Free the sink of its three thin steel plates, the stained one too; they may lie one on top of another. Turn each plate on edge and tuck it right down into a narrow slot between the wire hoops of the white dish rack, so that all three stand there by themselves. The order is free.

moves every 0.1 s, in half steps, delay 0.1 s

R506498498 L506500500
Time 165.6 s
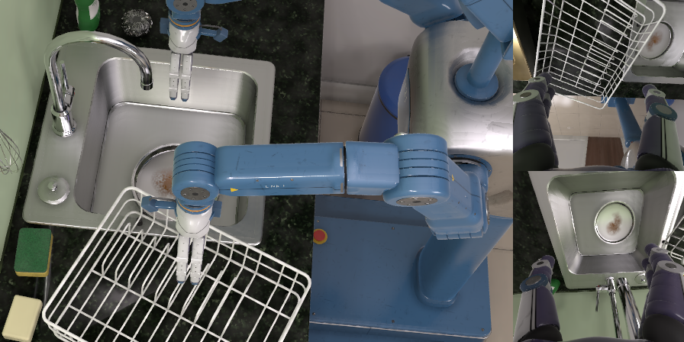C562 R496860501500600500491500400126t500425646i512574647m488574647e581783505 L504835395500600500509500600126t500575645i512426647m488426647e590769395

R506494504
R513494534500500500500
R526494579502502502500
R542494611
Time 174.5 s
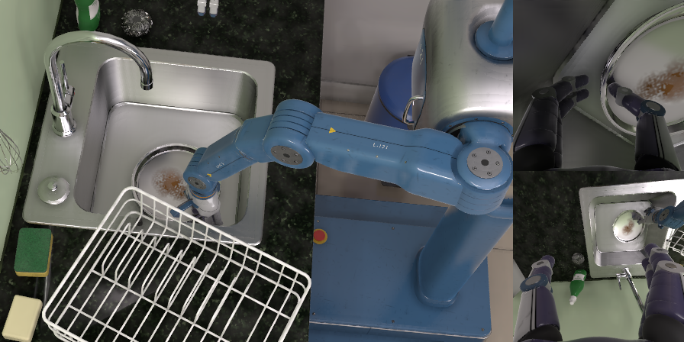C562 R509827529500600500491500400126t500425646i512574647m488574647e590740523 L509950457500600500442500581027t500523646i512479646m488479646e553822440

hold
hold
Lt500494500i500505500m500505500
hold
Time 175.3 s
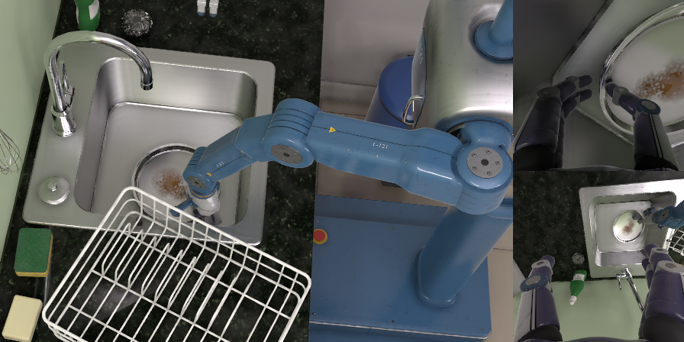C562 R508827529500600500491500400126t500425646i512574647m488574647e590740523 L509950457500600500442500581017t500519646i512485647m488485647e553822440

Li500505500m500505500
Li500505500m500505500
Li500505500m500505500
Li500505500m500505500
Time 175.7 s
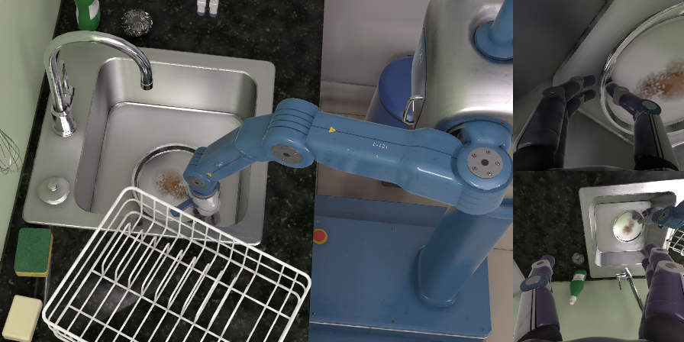C562 R509827529500600500491500400126t500425646i512574647m488574647e590740523 L509950457500600500442500581012t500519646i512491647m488491647e553822440

Li500505500m500505500
Lt500495498i500501499m500501499
Lt500492497i500503498m500503498
Lt500488496i500505497m500505497
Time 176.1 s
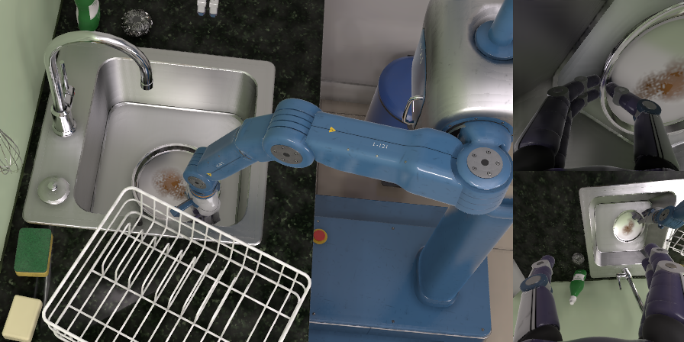C562 R508827529500600500491500400126t500425646i512574647m488574647e590740523 L509950457500600500442500581006t500517645i512495646m488495646e553822440

Lt500489496
Li500506498m500505498
Lt500491497m500506498
Li500507497
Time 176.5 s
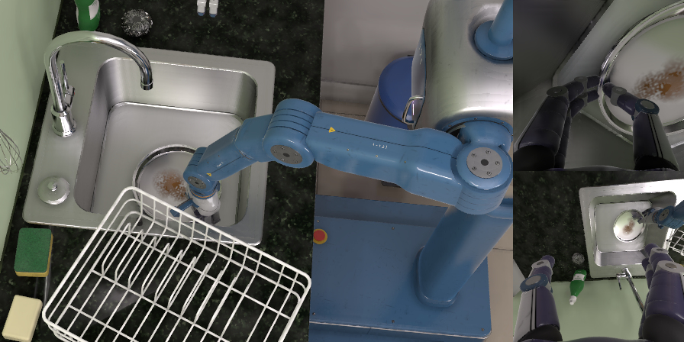C562 R508827529500600500491500400126t500425646i512574647m488574647e590740523 L509950457500600500442500581003t500515645i512495646m488495645e553822440

L506492500m500506497
hold
L506490500
hold
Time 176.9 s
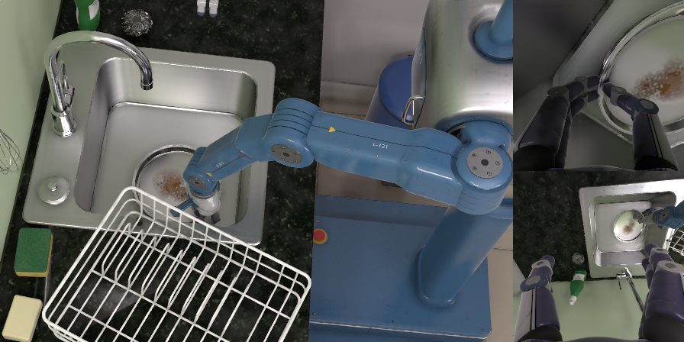C562 R508827529500600500491500400126t500425646i512574647m488574647e590740523 L509950457500600500442500581002t500514645i512495646m488495645e553821440

hold
hold
L506488502
L506476502
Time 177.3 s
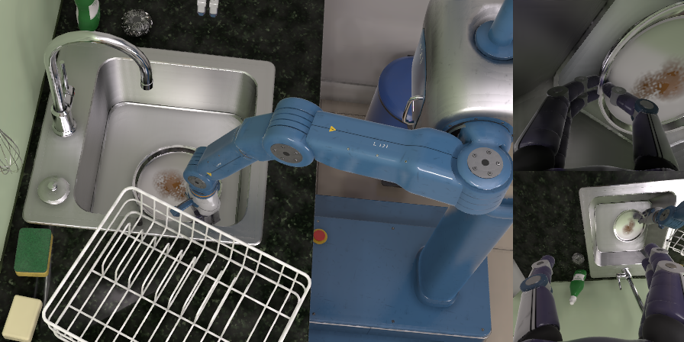C562 R508827529500600500491500400126t500425646i512574647m488574647e590740523 L509949457500600500442500581001t500514645i512495646m488495645e553821441

L504466504
L502462508
L502460510i500507497m500507498
L500454510
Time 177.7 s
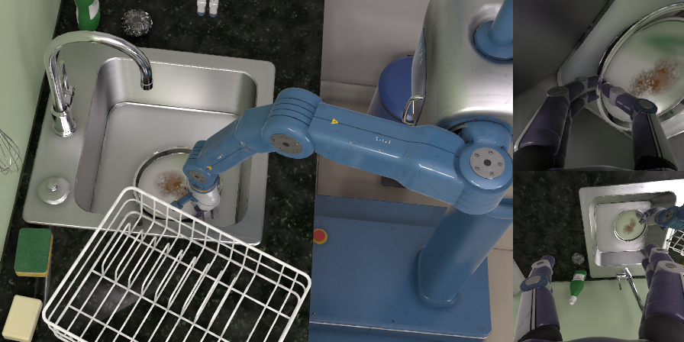C562 R509827529500600500491500400126t500425646i512574647m488574647e590740523 L508942458500600500442500581000t500512644i512496645m488496645e552814442

L498460508
L502478506
hold
hold
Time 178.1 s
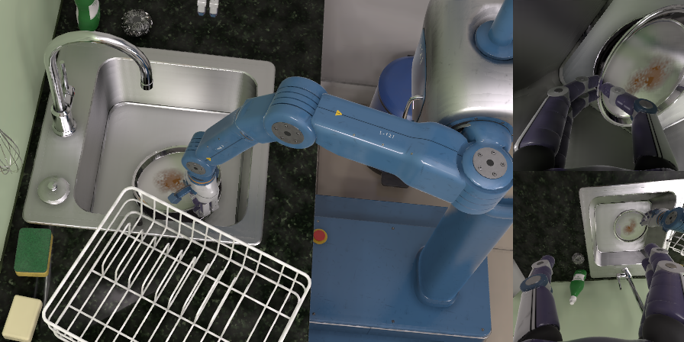C562 R509827529500600500491500400126t500425646i512574647m488574647e590740523 L507938459500600500442500581000t500512644i512496645m488497646e552810444

hold
L500474508t500486494i500512494m500511494
L494452514t500478489i500518491m500517491
L490434514t500478488i500518490m500518490
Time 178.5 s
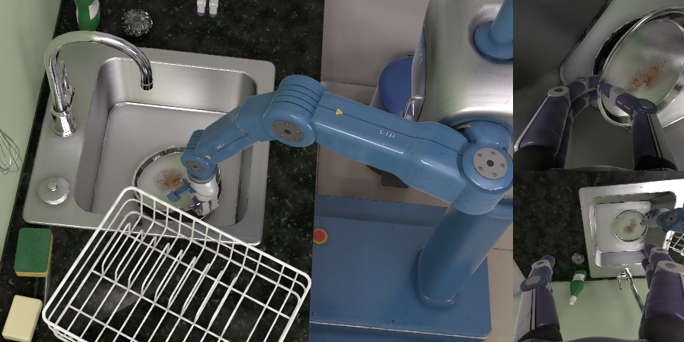C562 R508827528500600500491500400126t500425646i512574647m488574647e590740523 L506934460500600500442500581000t500512644i512497645m488497645e553806445

L490426506t500478488
L494416490i500517491
L500412476
L503408470498504494500t500476487m500516491
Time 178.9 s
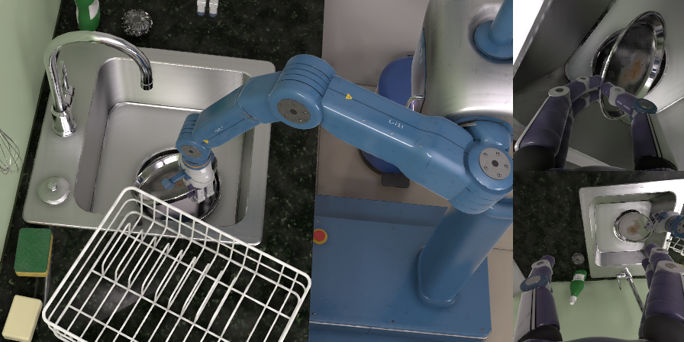C562 R508827529500600500491500400126t500425646i512574647m488574647e590740523 L504918458500600499442500581000t500513645i512498645m488498645e555792445

L503408472496510486500
L496406476494518478500
L484406480491526474500
L472410485492534480500
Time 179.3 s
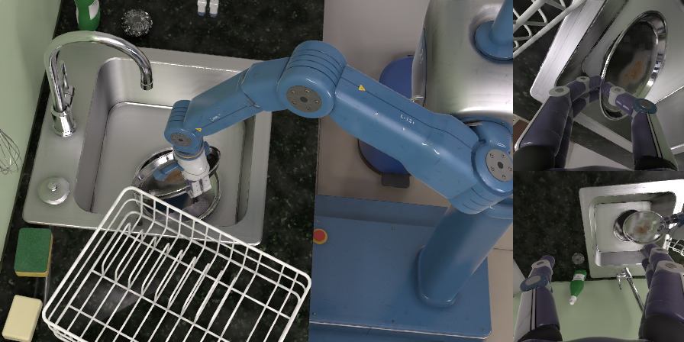C562 R509827529500600500491500400126t500425646i512574647m488574647e590740523 L502899453512599494452511587000t500513645i512498645m488498645e556783442

L462414489494538488500
L458420491494540494500
L460424489494540500500
L462428483496540506500
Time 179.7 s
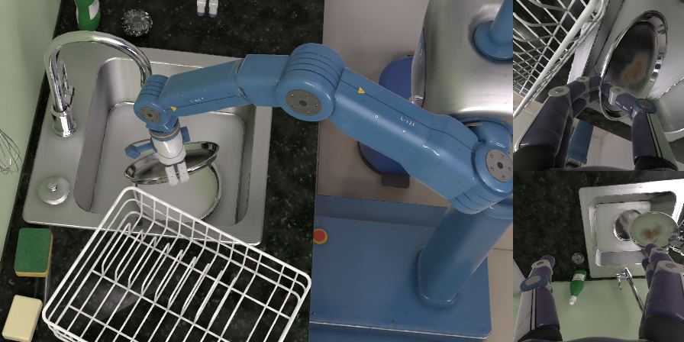C562 R508827529500600500491500400126t500425646i512574647m488574647e590740523 L492883450514598485478518596000t500513645i512498645m488498645e555781441

L462432477496540512500
L459432469496538516500
L463434467496536518500
L465430467494536520500
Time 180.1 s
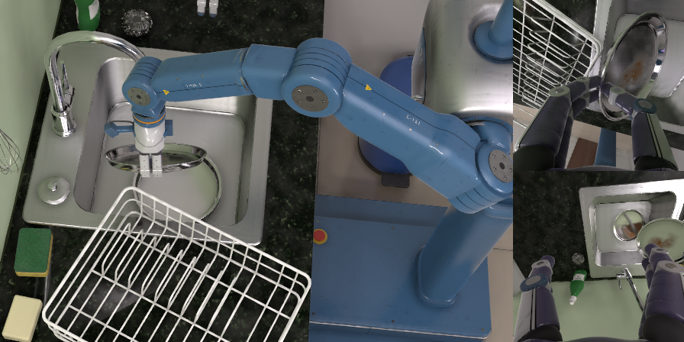C562 R508827529500600500491500400126t500425646i512574647m488574647e590740523 L480868445498598480503520598000t500513645i512498645m488498645e558774438

L465428469494536522500
L469430473492534524500
L474432477492534524500
L476432478490534524500
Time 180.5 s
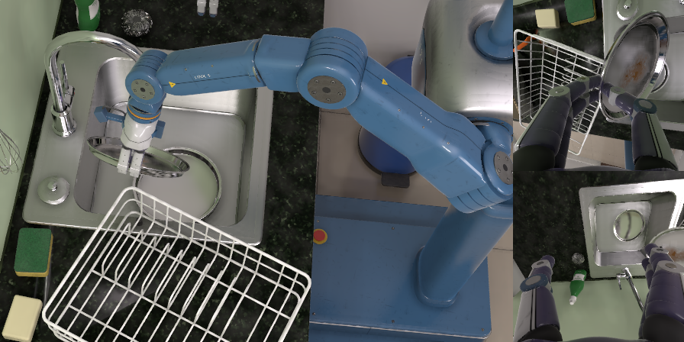C562 R508827529500600500491500400126t500425646i512574647m488574647e590740523 L471852438475594478526528592000t500513645i512498645m488498645e563763436

L480434480490534524500
L484440482488532524500
L486442482488532524500t500476486i500515492m500515492
L488446482488532522500
